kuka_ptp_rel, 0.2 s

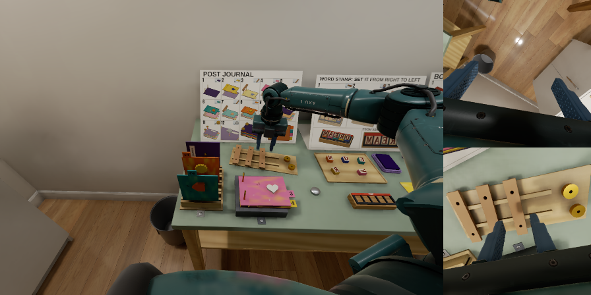R joints 84 53 -98 74 -90 76 55, 531 -376 77, 1 0 -100, -54 -84 0, 38. L joints 0 125 27 111 -47 98 -147, 321 329 415, 0 0 -100, 0 100 0, 110. Torso joints 406. Base. Head -22 42. Camera 107 -31 541, 69 -28 -67, -37 -93 0

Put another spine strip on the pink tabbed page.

R: PTP_REL {A1 -1.77, A2 -0.74, A3 -0.22, A4 -1.30, A5 -0.34, A6 -1.81, A7 -0.41}
L: PTP_REL {A1 -0.11, A2 0.07, A3 0.03, A4 -0.07, A5 0.01, A6 -0.04, A7 -0.03}
